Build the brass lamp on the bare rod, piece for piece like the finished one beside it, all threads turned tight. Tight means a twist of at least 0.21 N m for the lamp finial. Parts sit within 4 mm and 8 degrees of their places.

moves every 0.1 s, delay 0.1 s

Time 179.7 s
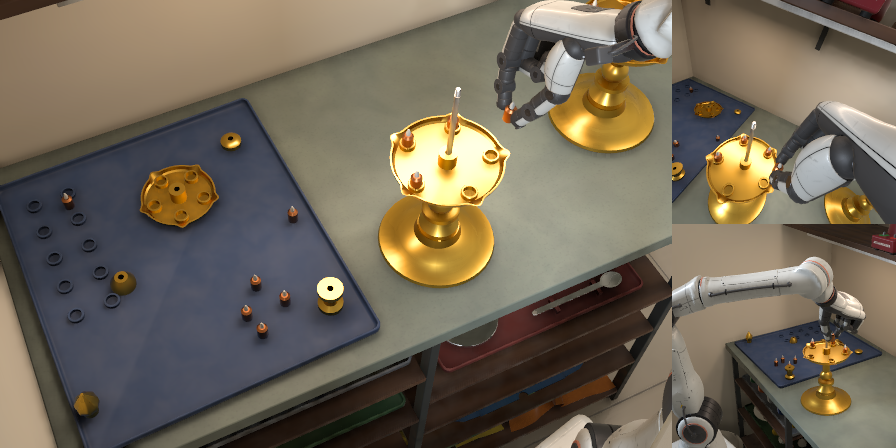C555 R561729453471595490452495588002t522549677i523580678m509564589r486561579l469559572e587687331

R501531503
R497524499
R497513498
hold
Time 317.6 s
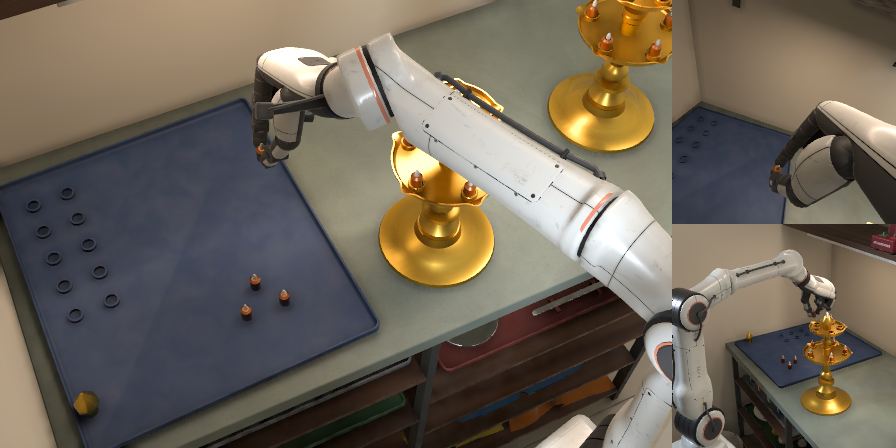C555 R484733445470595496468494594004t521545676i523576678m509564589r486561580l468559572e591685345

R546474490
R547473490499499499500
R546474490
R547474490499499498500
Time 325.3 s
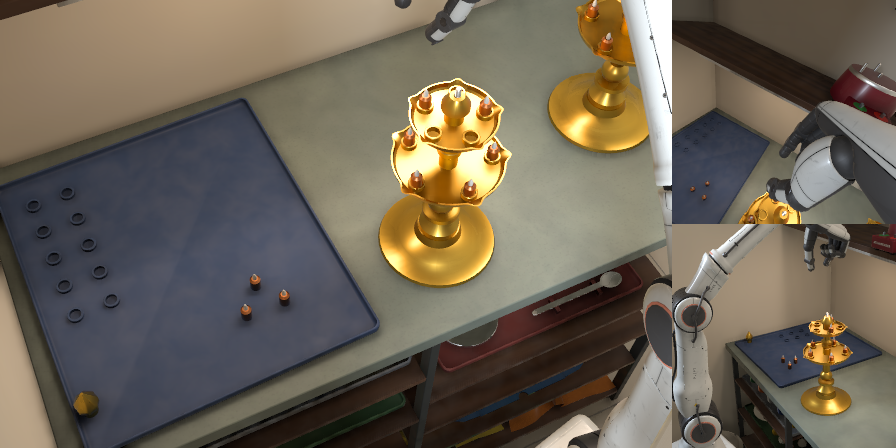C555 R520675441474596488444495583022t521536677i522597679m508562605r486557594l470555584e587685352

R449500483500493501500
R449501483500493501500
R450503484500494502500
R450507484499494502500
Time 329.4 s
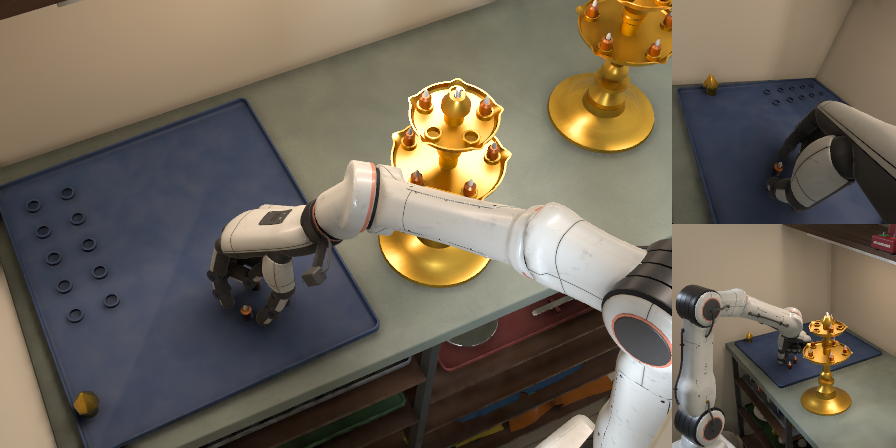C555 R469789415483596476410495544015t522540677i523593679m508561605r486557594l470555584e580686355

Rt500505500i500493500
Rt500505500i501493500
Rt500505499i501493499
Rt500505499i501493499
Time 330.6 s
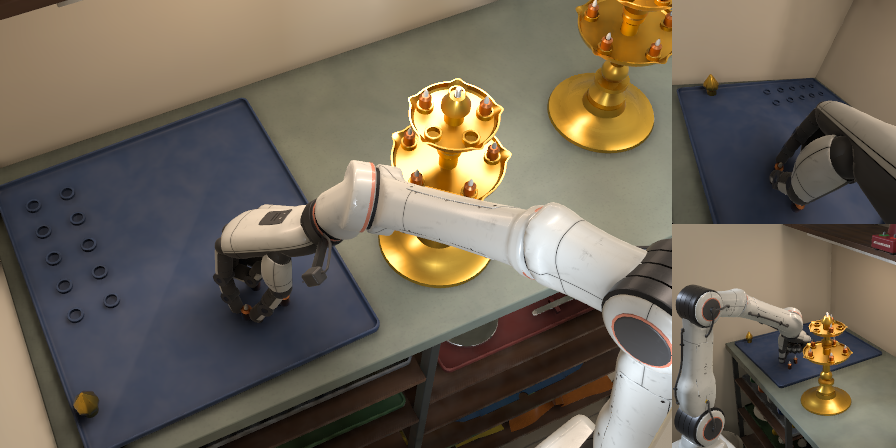C555 R469789415483596476410495544001t522549676i524581678m509562599r486557588l470556579e580686355

Rm500500496r500501496l500501497
Ri501489496m500500496r500501496l500501497
Rm500500496r499501496l500501497
Rm500500496r499501497l500501497
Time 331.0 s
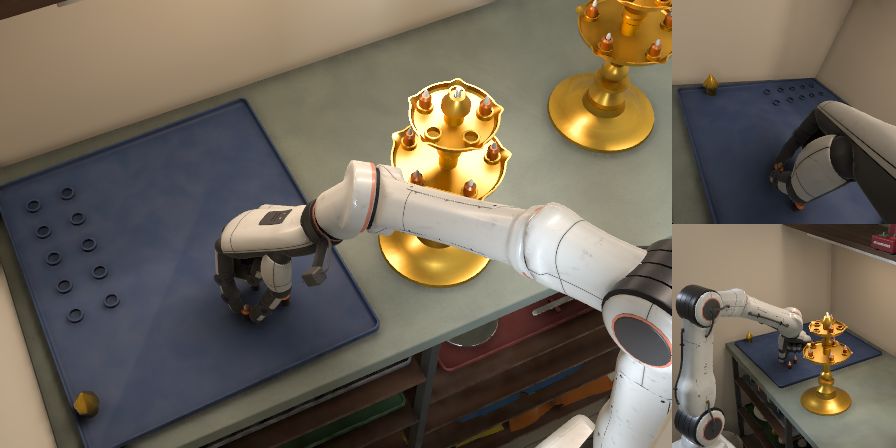C555 R469789415483596476410495544001t522549676i523581678m509562594r486557583l470558575e580686355

R501495499
R501485499t500512496m500501497r500502498l500501498
R502473500
R506462500
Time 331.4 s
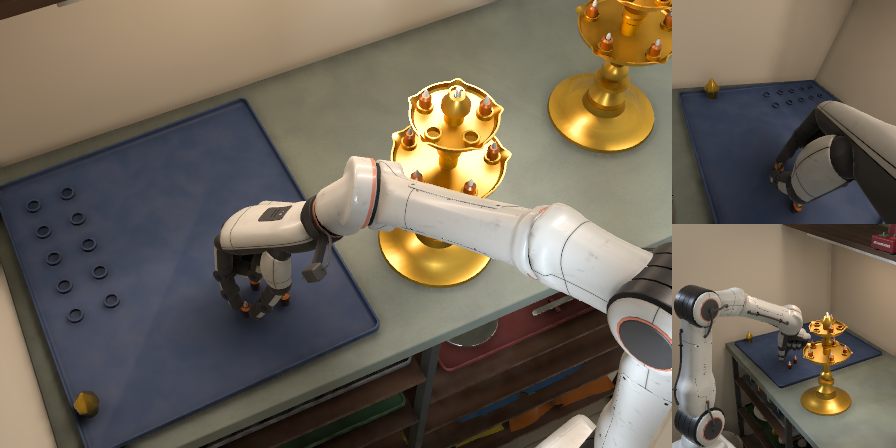C555 R469783414483595476410495544001t521549676i523581678m509563590r486559580l469559572e582686353

R511455500t501511497m500501499r499502499
R515452500500499500500
R518452500
R519452500
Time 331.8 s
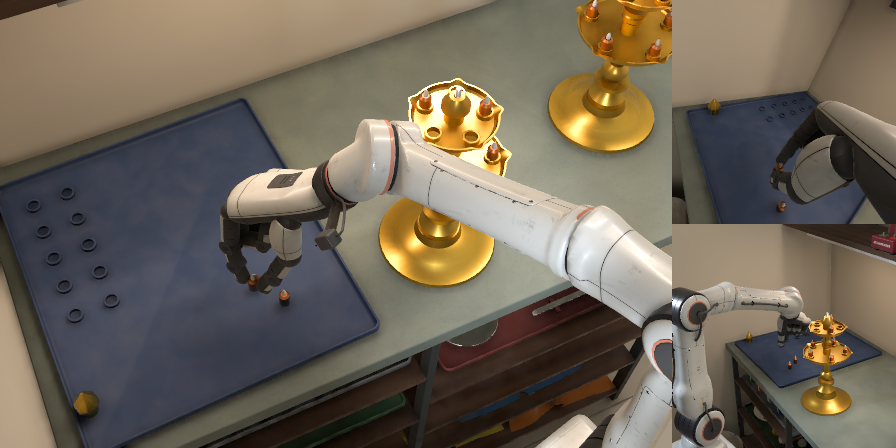C555 R476760414482596476410494544002t521549676i523581678m509564589r485561579l469559572e589685346

R519451500
R519451500499499499500
R520451500499498499500
R520451500
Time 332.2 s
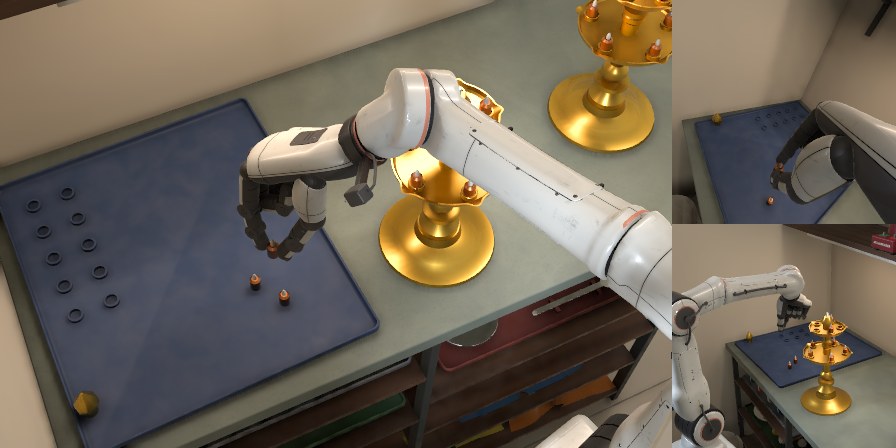C555 R484742414483596476410494543002t521549676i523581678m509564589r485561579l469559572e594685341

R520451500
R520452502
R521453504
R525455508500498499500
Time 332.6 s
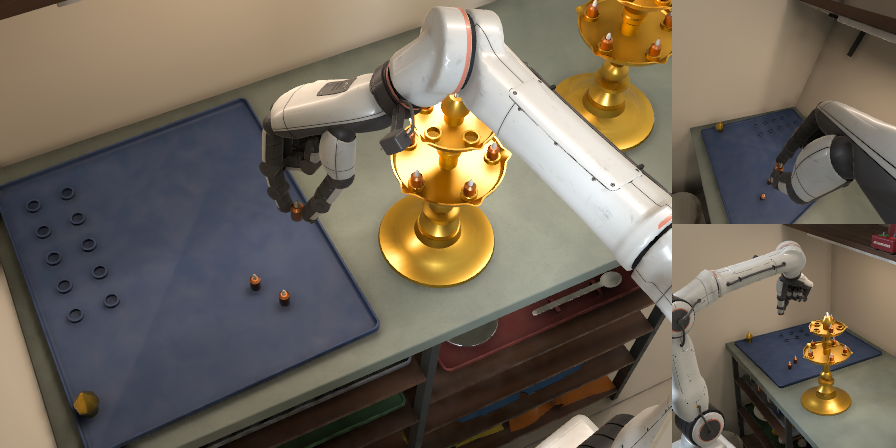C555 R493721415483596476410494543002t521549676i523581678m509564589r485561579l469559572e595686339

R529460514
R532466521
R534474527
R535483532499498500500
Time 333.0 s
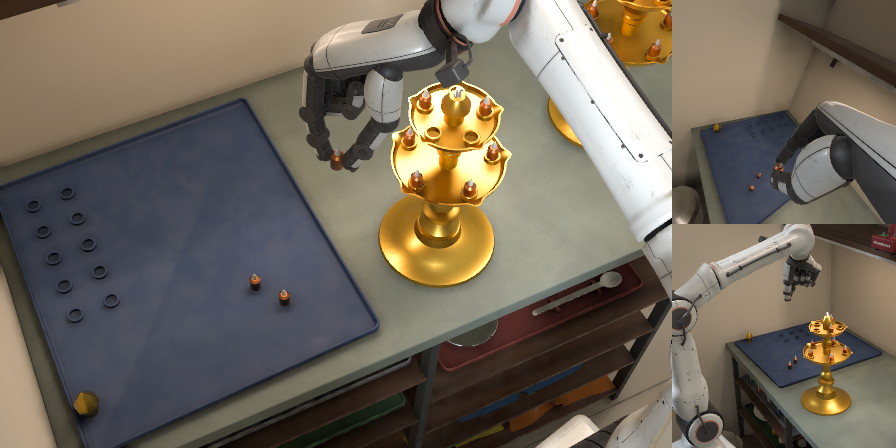C555 R508705425483596476409494542002t521549676i523581678m509564589r485561579l469559572e591685342

R536490536
R536497538499499499500
R535502539
R535505540t500512496
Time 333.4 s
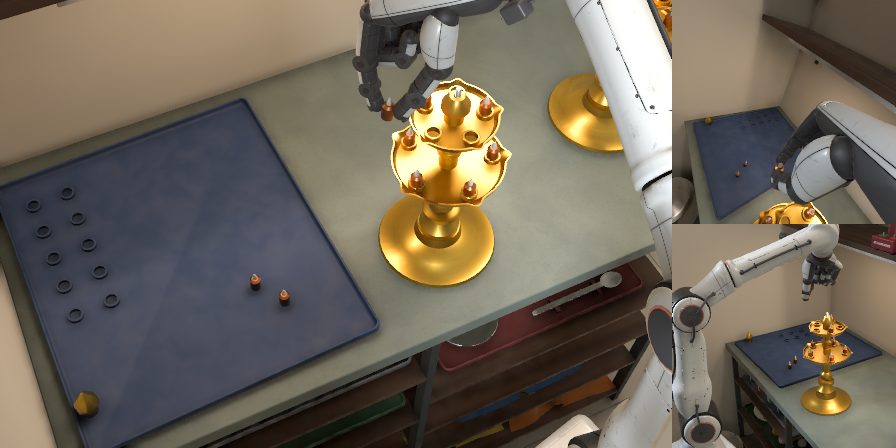C555 R521703439483595476409494541002t521549676i523581678m509564589r485561579l469559572e588685353

R535505540500499499500
R534505540500498499500
R532505538
R529506533
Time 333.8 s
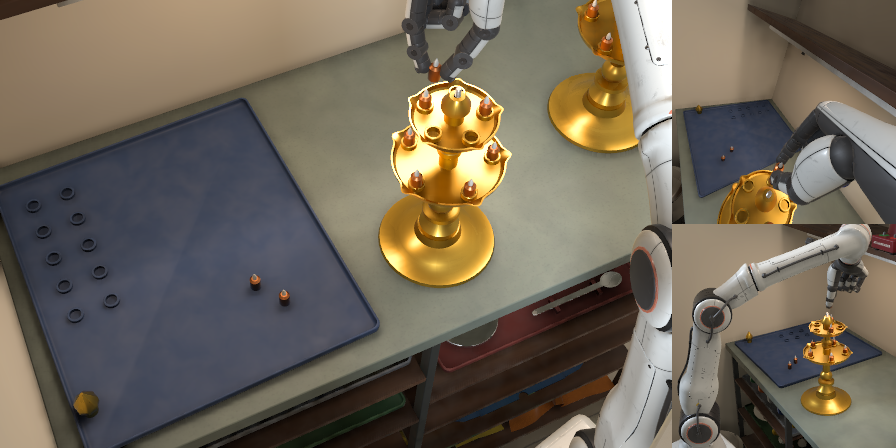C555 R536705456484595475408494539002t520549676i523581678m509564589r485561579l469559572e587688369

R523508525
R516513516
R509517507
R503519499
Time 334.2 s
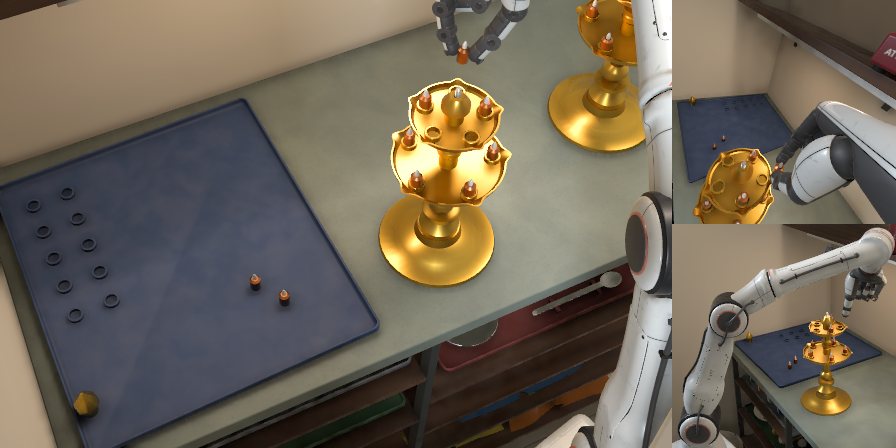C555 R544712464484595475408495539002t520549676i523581678m509564589r485561579l469559572e588690375

R499516496
R499508497
hold
hold
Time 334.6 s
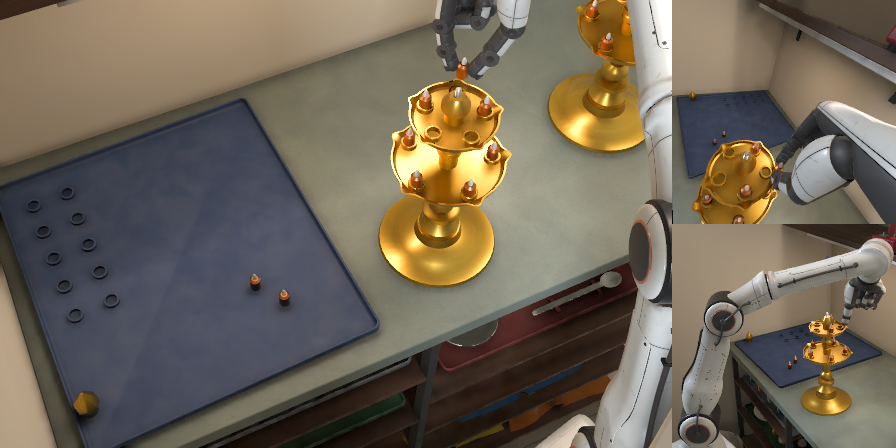C555 R543715463484596475408495539002t520549676i523581678m509564589r485561579l469559572e588689373

hold
hold
hold
R500499498
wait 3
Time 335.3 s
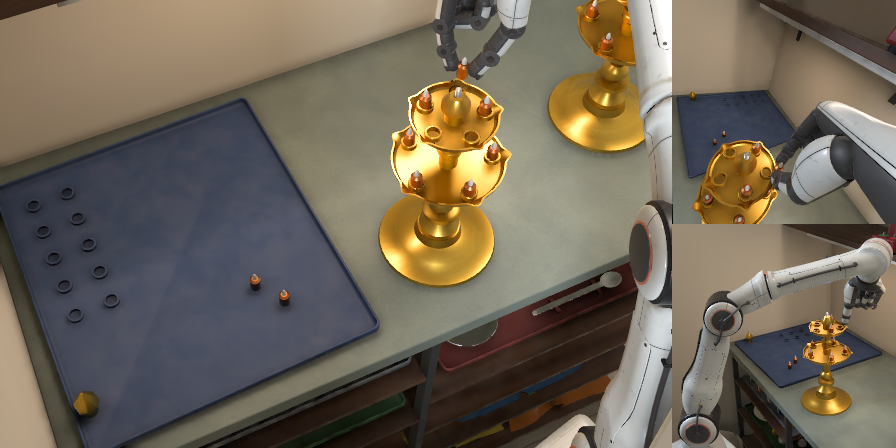C555 R543715463484596475408495539002t520549676i523581678m509564589r485561579l469559572e588689372

R498502494
R497504488
R497504489
R499504492
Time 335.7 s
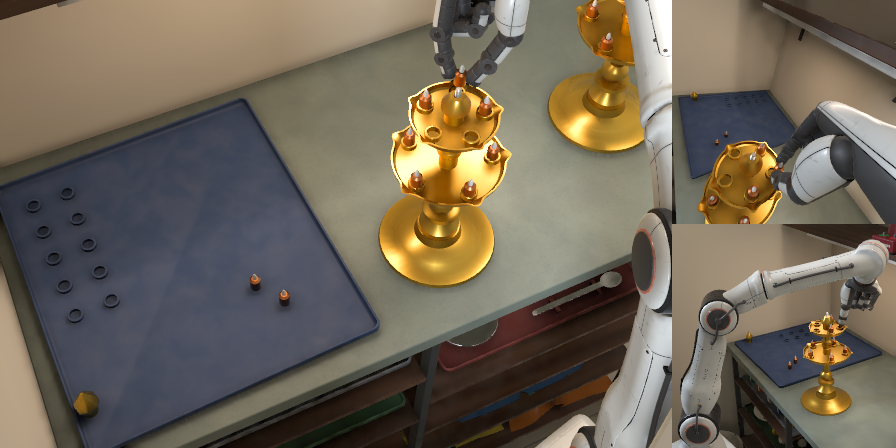C555 R542716460484596475408495539002t520549676i523581678m509564589r485561579l469559572e588688368

R500504496
hold
R500500500
R500500501
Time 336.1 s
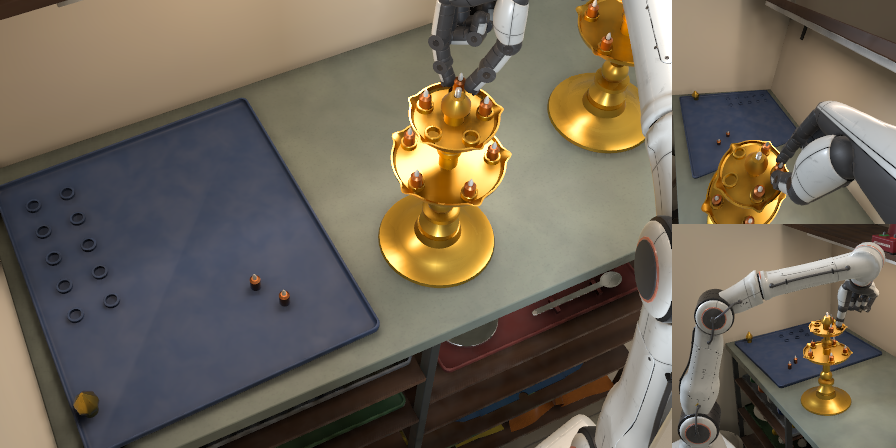C555 R542718459484596475408495539002t520549676i523581678m509564589r485561579l469559572e588687367

hold
R499500500
R499500499
R499500498
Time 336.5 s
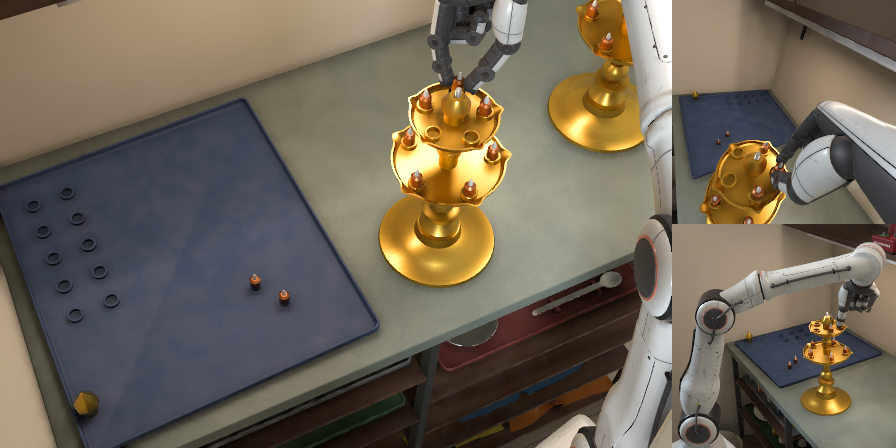C555 R542718459484596475408495539002t520549676i523581678m509564589r485561579l469559572e588688367

R500500497
R501500497
R502500499
R502500500
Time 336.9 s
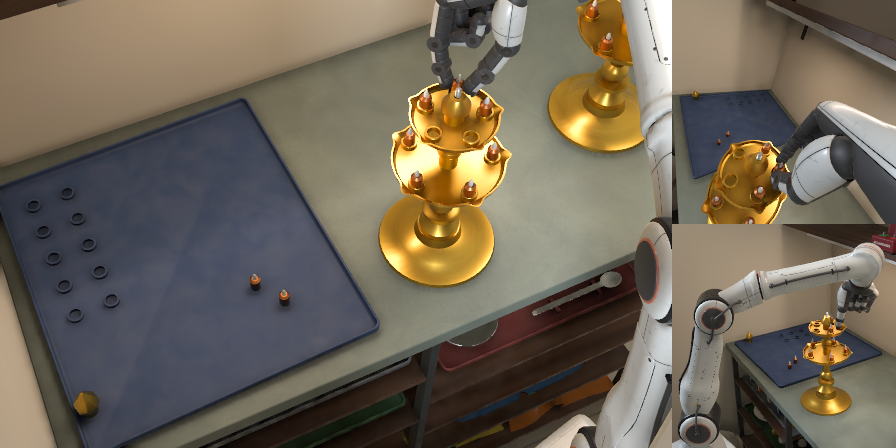C555 R542718459484596475408495539002t520549676i523581678m509564589r485561579l469559572e588687366

R502500501
R501500502
R499500501
R498500500
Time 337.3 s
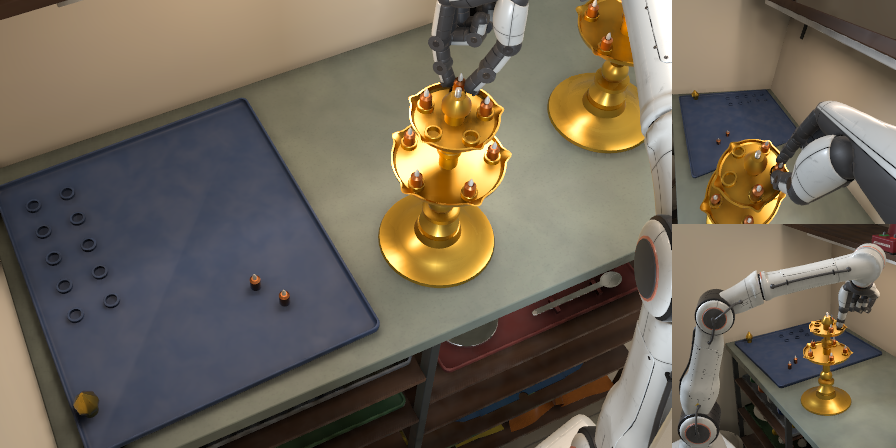C555 R542719459484596475408495539002t520549676i523581678m509564589r485561579l469559572e588688367

R498500498
hold
R500499497
R501500498
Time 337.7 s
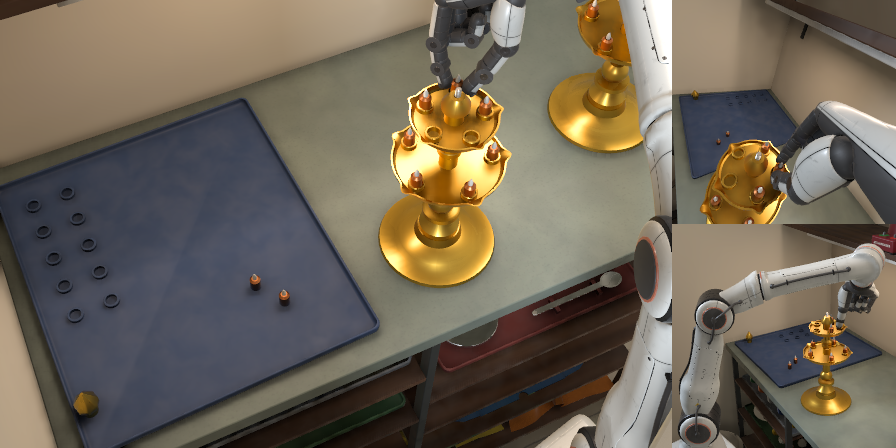C555 R541719459484596475408495539002t520549676i523581678m509564589r485561579l469559572e588687367

R502501499
hold
R501500500
hold
R500500500
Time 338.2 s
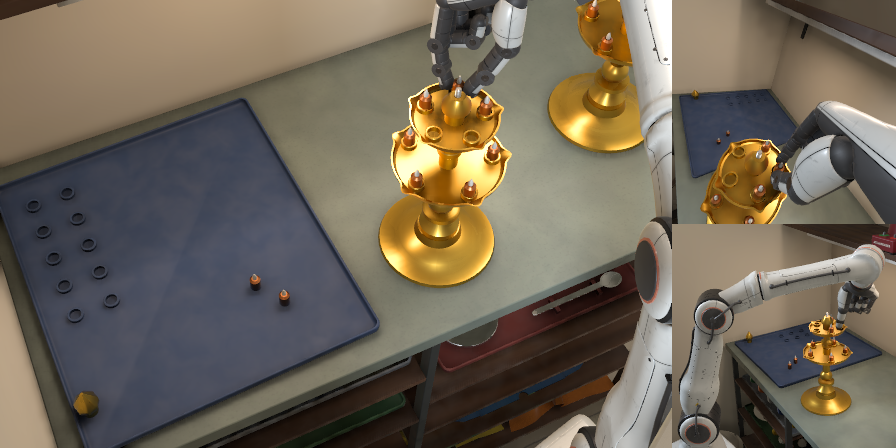C555 R542719459484596475408495539002t520549676i523581678m509564589r485561579l469559572e588687367

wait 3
R501500499
R501501499
R500501499
hold
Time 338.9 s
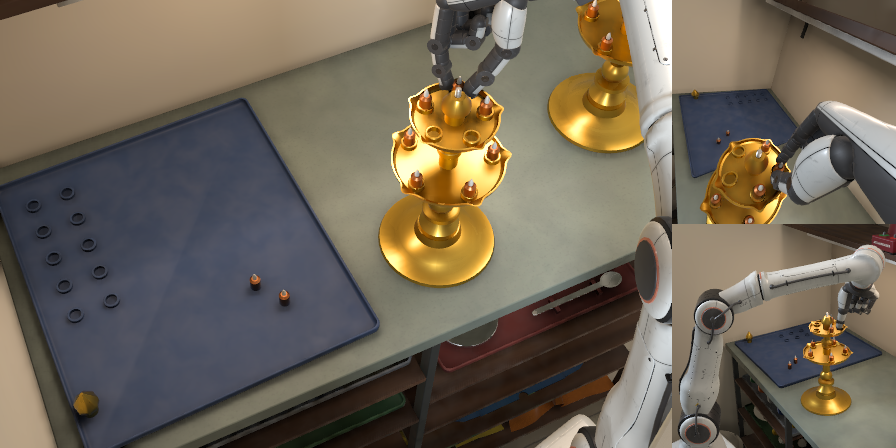C555 R542720459484596475408495539002t520549676i523581678m509564589r485561579l469559572e588687366

hold
hold
Rt500505499i501494498
Rt500501500i500499500
Rt500499500i500501500
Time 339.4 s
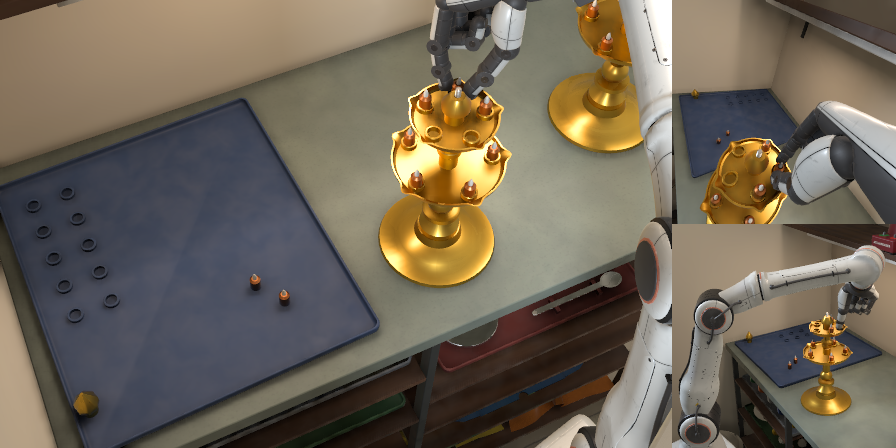C555 R542720459484596475408495539003t520548676i523581678m509564589r485561579l469559572e588687366

Rt500499500i500502500
Rt500498500i500502500
hold
hold
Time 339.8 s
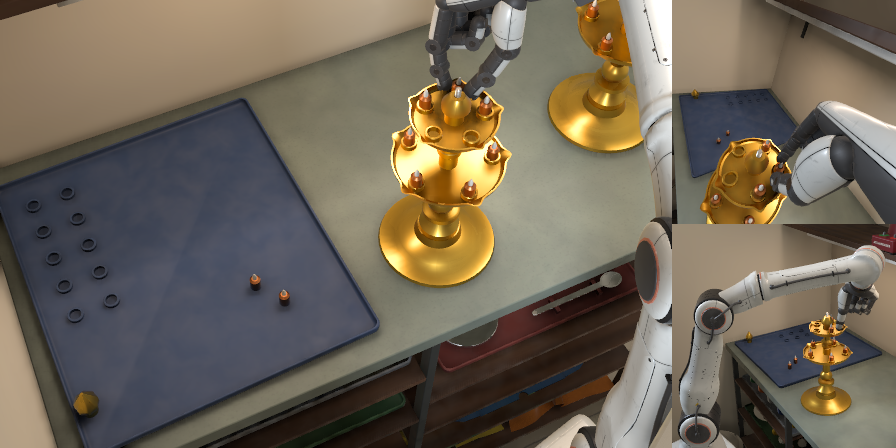C555 R542720459484596475408495539006t520546676i523584678m509564589r485561579l469559572e588687366

Rt501500500i499503500m500500503r500498503l500499502
R500493499t501496500i499507500m500498509r500497509l501497508
R500482499t501490500i499512500m500499506r501499507l500499506
R498475498m500499509r500499504l501499503
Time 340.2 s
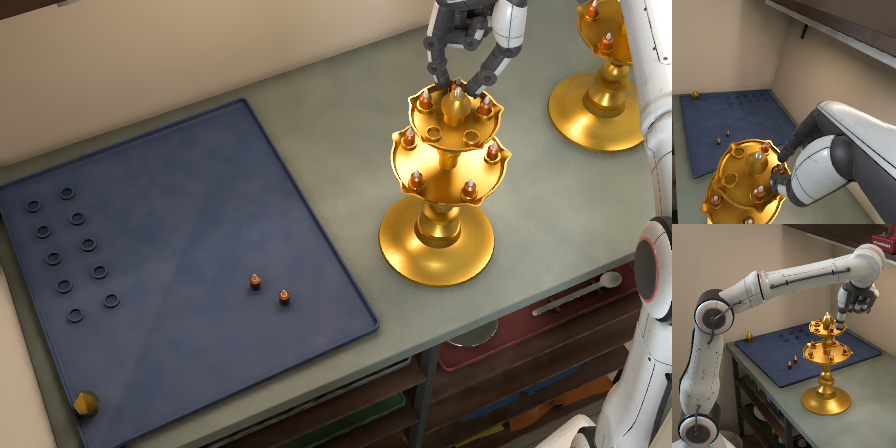C555 R542716459484596475408495539013t521542676i522591678m509563596r486558587l469557578e588688367

R493474496m499499507r500500503l501498504
R484480493501498500500m499499507
R475491489503496500500m500500503r500500503l501499504
R466502485505494500500m500501503r500500503
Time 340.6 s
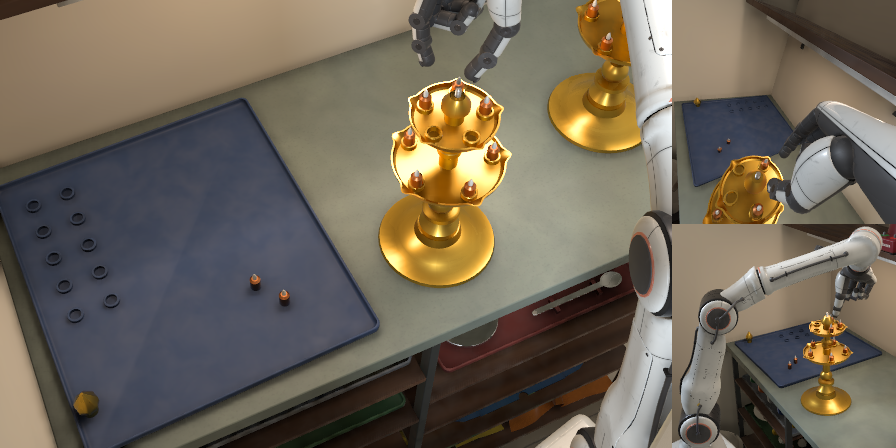C555 R533709456485596478407494535022t521536676i522597678m509561604r486558591l470555583e587688368

R458509480506492500500r500500503l500501502
R454515479507491500500m500500501
R454520479507491500500r500499502
R456524480507492500500
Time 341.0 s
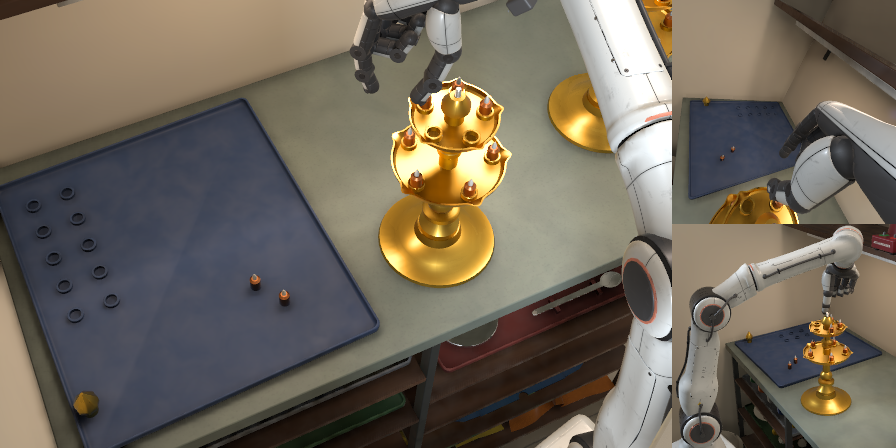C555 R513717447490598485403493521022t521536676i522597678m509562605r486557594l469556584e585687362

R458529480507492500500
R461532481507492501500
R462536483508491501500
R466538484508491501500
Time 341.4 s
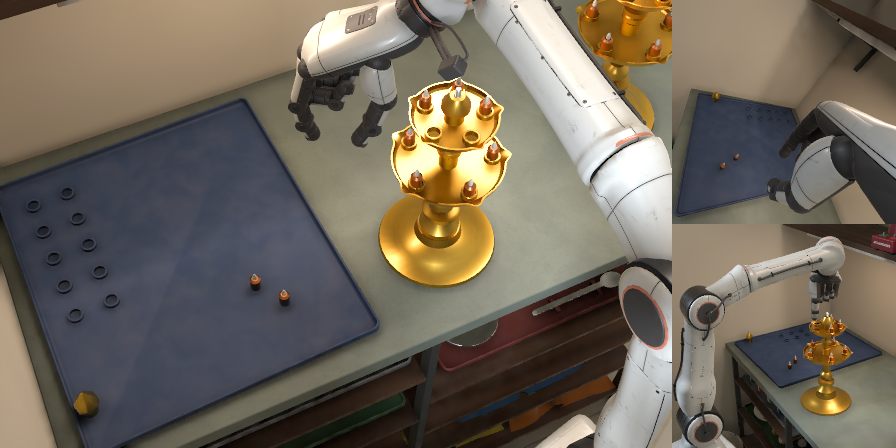C555 R496731440493600495400493507022t521536676i522597678m509562605r486557594l469556584e584686357

R469541485507492501500
R470543485507492501500
R471544486507491501500
R472544487507491501500
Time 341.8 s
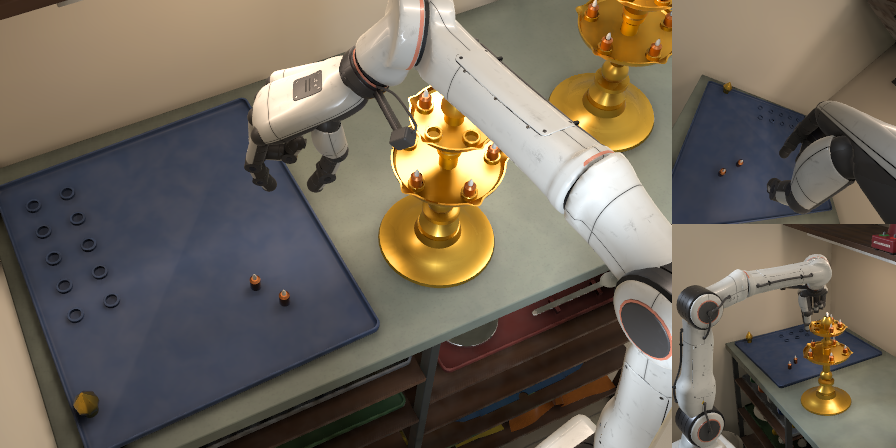C555 R482751434493600504400493493022t521536676i522597678m509562605r486557594l469556584e582686356

R472545486507491500500
R475544487507492500500
R480544488506494501500
R488541490504496501500
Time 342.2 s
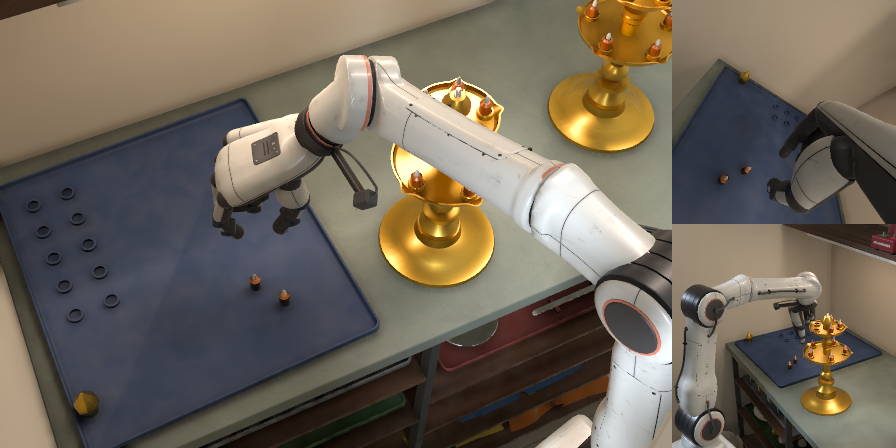C555 R472768430494599511402496482022t521536676i522597678m509562605r486557594l469556584e578687359

R496532493
R500520496
R501508498
hold
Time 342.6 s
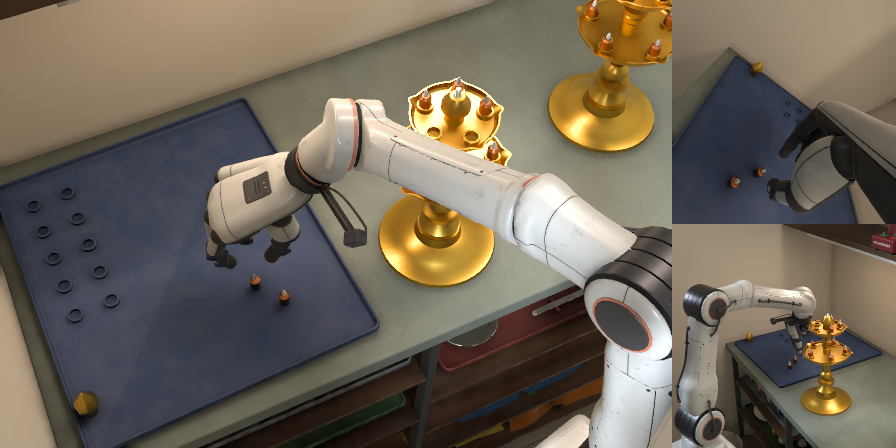C555 R471778428493599513402495481022t521536676i522597678m509562605r486557594l469556584e577687360

hold
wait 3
R502499500
hold
R501499500
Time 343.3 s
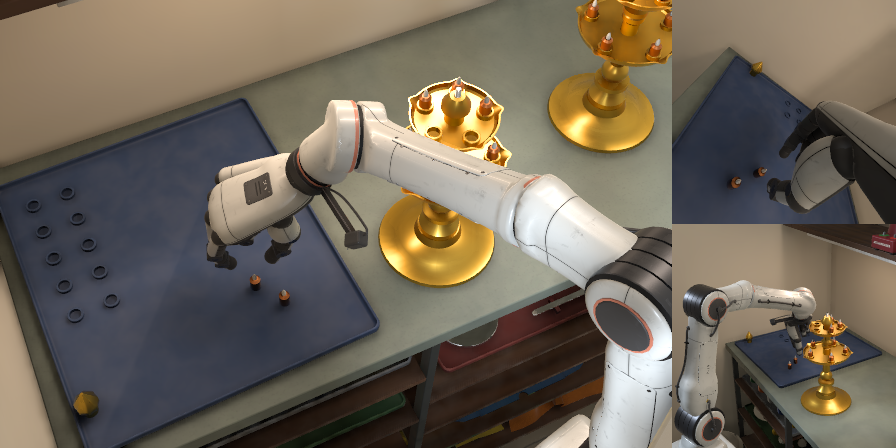C555 R471777428493599513402495481022t521536676i522597678m509562605r486557594l469556584e577687359

hold
hold
R502505497500499500500
R503512494
R502518494
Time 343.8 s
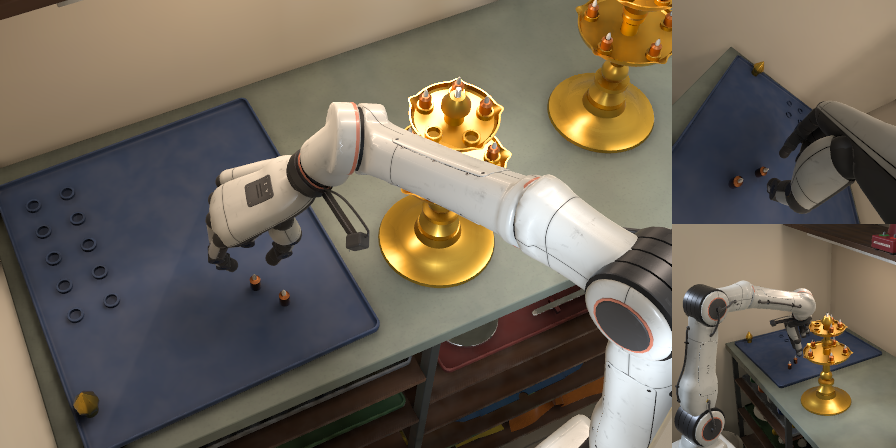C555 R472781426493599513402495480022t521536676i522597678m509562605r486557594l469556584e577687359

R501521496
R501519499
R502514500
R502506500
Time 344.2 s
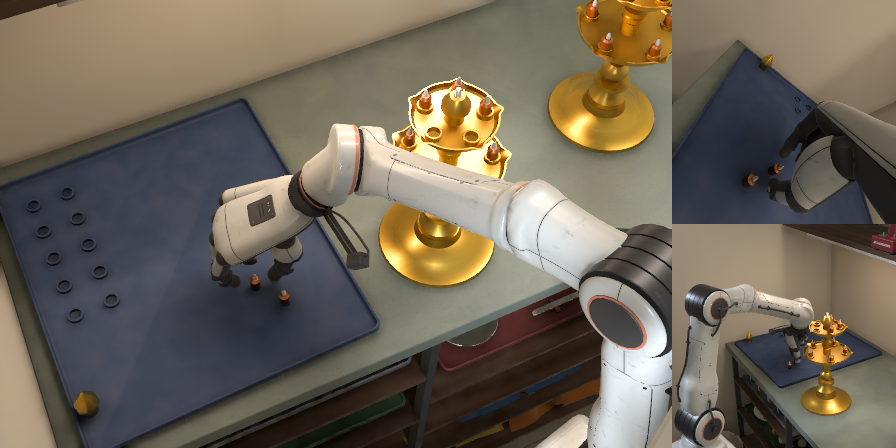C555 R472788426493599513402495480022t521536676i522597678m509562605r486557594l469556584e575687361

hold
hold
Rt500502501i499497500
Rt500504501i499494500
Rt501504500i500494500
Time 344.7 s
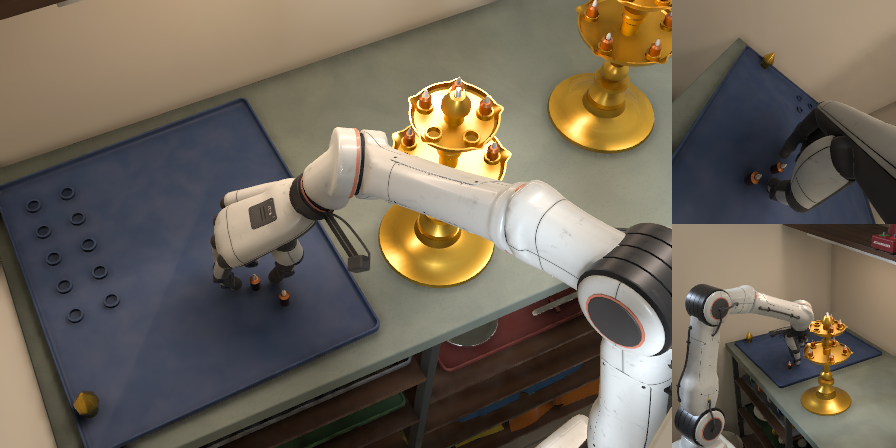C555 R472789426493599513402495480019t521538677i521594678m509562605r486557594l469556584e575687361

Rt500506500i500493500
Rt500506500i501494500
Ri501493500
Rt500505500i501493500
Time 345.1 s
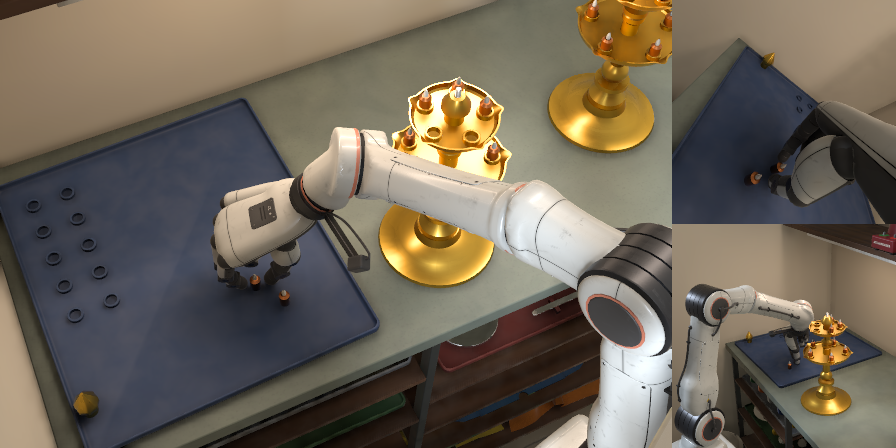C555 R472789426493599513402495480008t521544677i522586679m509562605r486557594l469556584e575687361

Rt500505500i500494500
Rt500506500i501493500
Rt500502499i500496499
Rt500507498i501492497m500500498r500500498l501500498
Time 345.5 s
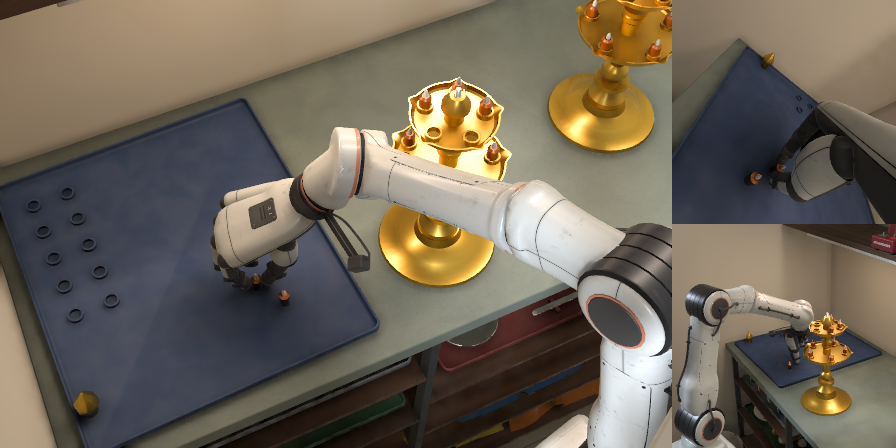C555 R472788426492599513402495480003t521547677i523581679m509562605r486557594l469556584e575687361

Rt501512496i502488495m500499495r500500496l501501496
Rt502514496i502488496r500500496
Rt502515496i502488496m500500495r500500496l501501496
Rt502514496m500500495r500500496l501501497
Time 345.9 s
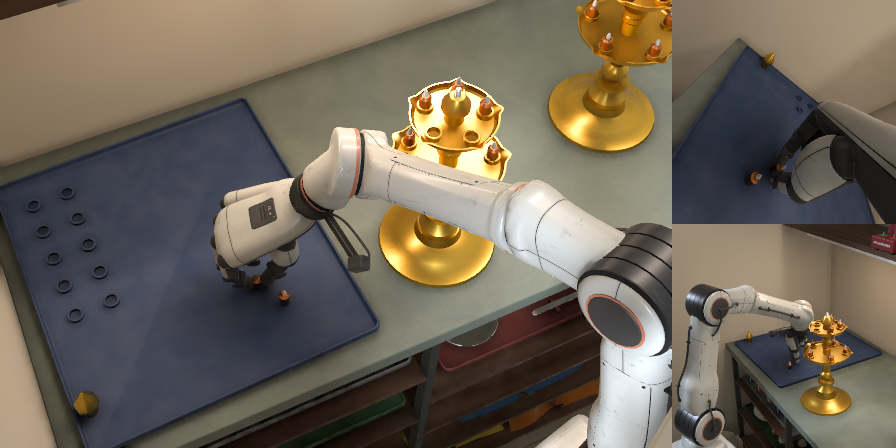C555 R472789426493599513402495480001t521548677i523580678m509561600r486557589l470557580e575687361

Ri502487496r500500496l501501497
Rm500500496r500501496l500501497
Rm500500496r500501496l500500497
Rm500500496r500501496l500501497
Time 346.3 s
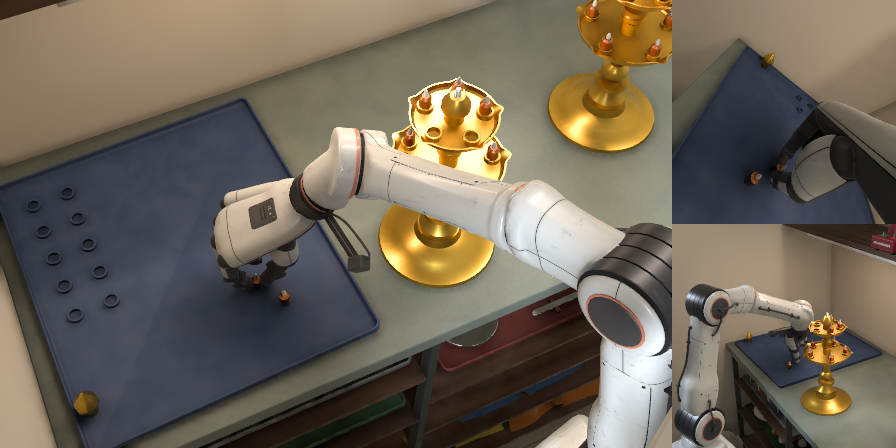C555 R472789426493599513402495480001t521548677i523580679m509562594r486557584l470558576e575687361

R501498499m500501496r499501496l500501497
R501489499
R502478500m500501497r499502498l500501498
R507465501
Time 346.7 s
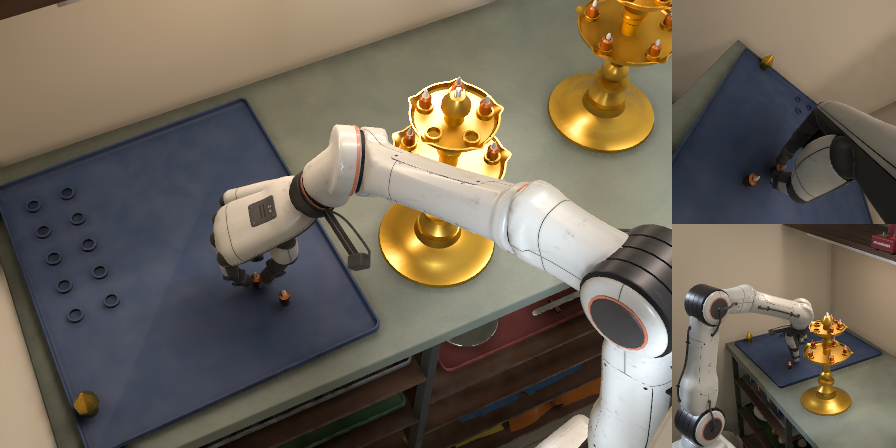C555 R472784426492599513402495480002t521548677i523580679m509563590r486559580l469559573e577687360

R513458502
R520455504500499500500m500501499r500502499
R525456505
R527455505
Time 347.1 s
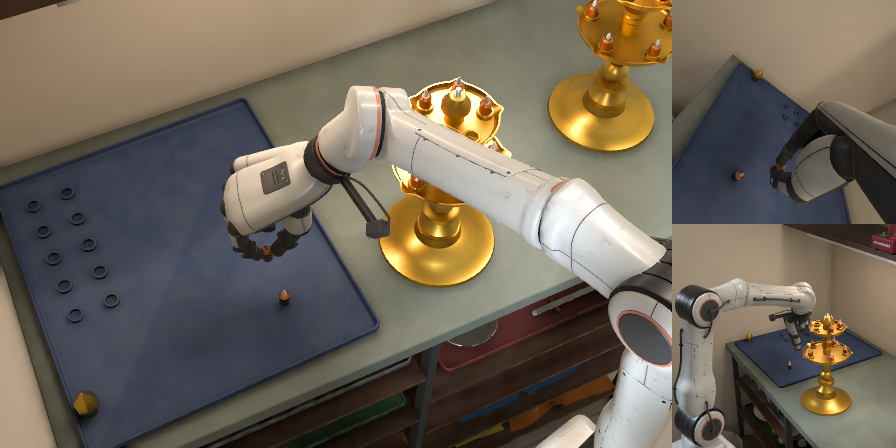C555 R481763428492599513402494479002t521548677i523580679m509564589r486561579l469560572e583686354

R528455505
R528456505
R528457505499499499500
R529456505
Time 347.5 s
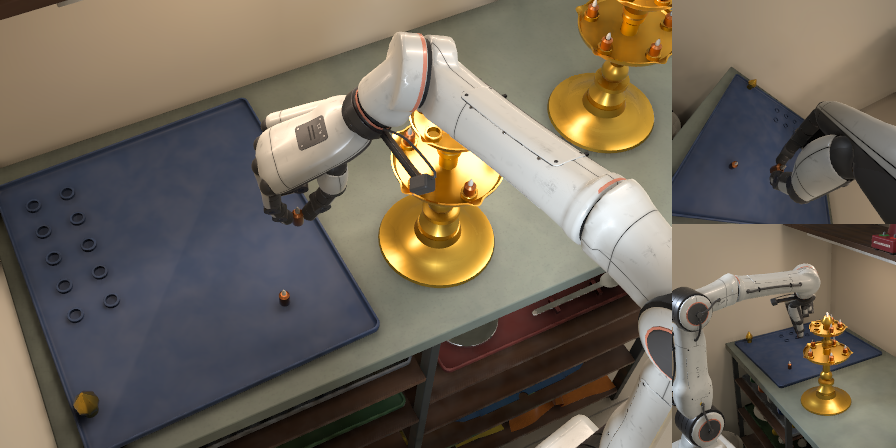C555 R491746429491599513403494478002t521548677i523580679m509564589r486561579l469560572e588685349

R530456505
R531458506
R533459507500499499500
R536462507
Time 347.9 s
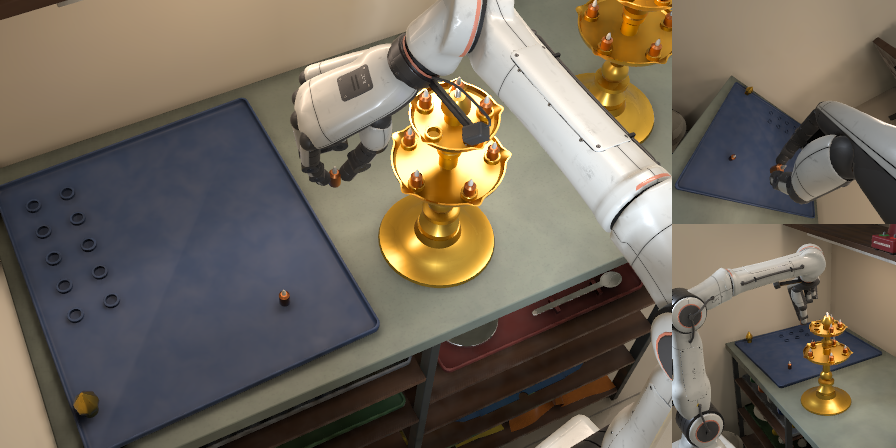C555 R505728432491599513403494478002t521548677i523580679m509564589r486561579l469560572e590685346

R538465507
R541468507
R543472508
R545476509499499498500
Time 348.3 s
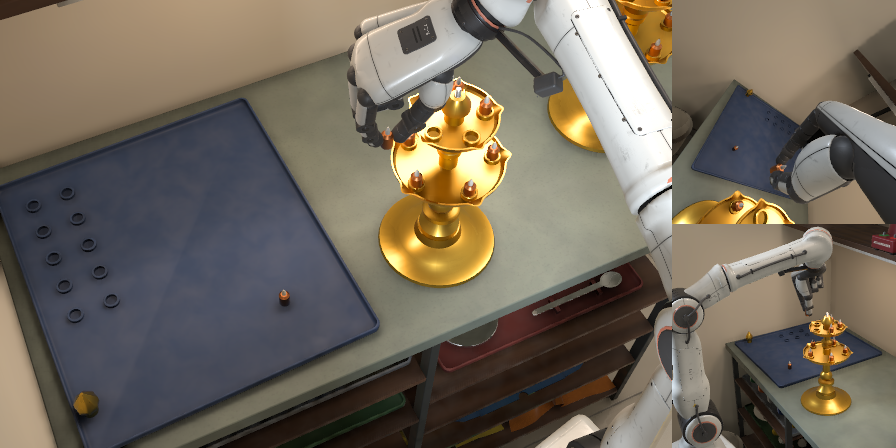C555 R524712435490599513403493477002t521548677i523580679m509564589r486561579l469560572e590685346

R546479509
R541484508
R535489507
R526498505
